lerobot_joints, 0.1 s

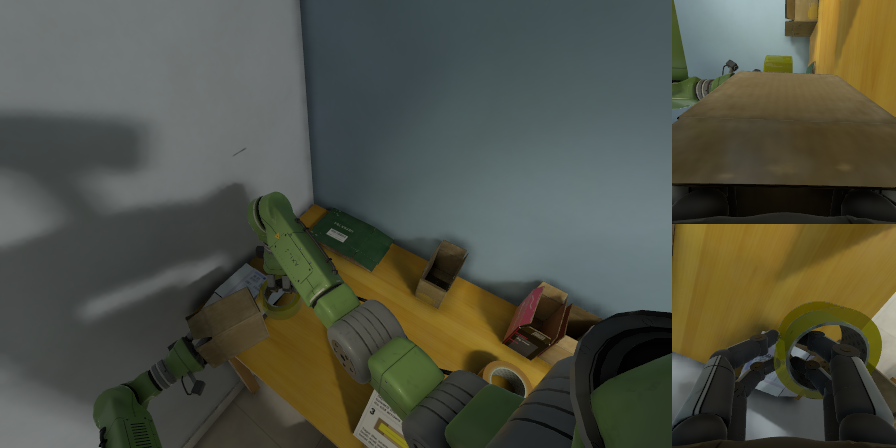R joints -22 20 40 43 134 129 -5, 573 0 158, 0 1 -100, -94 34 0, 11, tips 18 -12 145, 18 15 146, -18 14 146, -18 -12 145. L joints 30 -9 25 55 126 -111 -73, 494 145 140, 48 -88 0, 2 1 -100, 106, tips 18 65 149, 18 -58 153, -18 -59 152, -18 64 151. Torso joints 751. Base. Camera 111 -19 848, 66 -17 -73, -25 -97 0
{"right_j1.pos": -21.8, "right_j2.pos": 20.4, "right_j3.pos": 39.6, "right_j4.pos": 43.0, "right_j5.pos": 134.0, "right_j6.pos": 128.8, "right_j7.pos": -4.7, "right_grip.pos": 8, "right_thumb_x.pos": 18.2, "right_thumb_y.pos": -11.7, "right_thumb_z.pos": 145.4, "right_index_x.pos": 18.4, "right_index_y.pos": 14.8, "right_index_z.pos": 145.8, "right_middle_x.pos": -18.4, "right_middle_y.pos": 13.8, "right_middle_z.pos": 145.6, "right_ring_x.pos": -18.4, "right_ring_y.pos": -12.3, "right_ring_z.pos": 145.0, "left_j1.pos": 29.8, "left_j2.pos": -8.7, "left_j3.pos": 25.2, "left_j4.pos": 55.3, "left_j5.pos": 125.8, "left_j6.pos": -110.9, "left_j7.pos": -73.4, "left_grip.pos": 84, "left_thumb_x.pos": 18.4, "left_thumb_y.pos": 64.6, "left_thumb_z.pos": 148.8, "left_index_x.pos": 18.4, "left_index_y.pos": -57.5, "left_index_z.pos": 152.7, "left_middle_x.pos": -18.4, "left_middle_y.pos": -59.3, "left_middle_z.pos": 152.1, "left_ring_x.pos": -18.4, "left_ring_y.pos": 63.5, "left_ring_z.pos": 150.6, "t1.pos": 750.8, "forward.pos": 0.0, "left.pos": 0.0, "turn_left.pos": 0.0}

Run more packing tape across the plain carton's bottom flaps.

{"right_j1.pos": -21.6, "right_j2.pos": 20.6, "right_j3.pos": 39.6, "right_j4.pos": 42.9, "right_j5.pos": 133.9, "right_j6.pos": 128.8, "right_j7.pos": -4.8, "right_grip.pos": 0, "right_thumb_x.pos": 17.6, "right_thumb_y.pos": 17.3, "right_thumb_z.pos": 128.3, "right_index_x.pos": 19.4, "right_index_y.pos": -28.3, "right_index_z.pos": 115.7, "right_middle_x.pos": -17.4, "right_middle_y.pos": -28.1, "right_middle_z.pos": 115.7, "right_ring_x.pos": -17.4, "right_ring_y.pos": 26.8, "right_ring_z.pos": 119.1, "left_j1.pos": 29.9, "left_j2.pos": -8.0, "left_j3.pos": 24.7, "left_j4.pos": 54.8, "left_j5.pos": 126.5, "left_j6.pos": -111.6, "left_j7.pos": -75.1, "left_grip.pos": 100, "left_thumb_x.pos": 17.5, "left_thumb_y.pos": 99.6, "left_thumb_z.pos": 130.0, "left_index_x.pos": 18.4, "left_index_y.pos": -110.3, "left_index_z.pos": 120.9, "left_middle_x.pos": -18.4, "left_middle_y.pos": -110.8, "left_middle_z.pos": 119.9, "left_ring_x.pos": -18.4, "left_ring_y.pos": 110.6, "left_ring_z.pos": 120.1, "t1.pos": 750.9, "forward.pos": 0.0, "left.pos": 0.0, "turn_left.pos": 0.0}
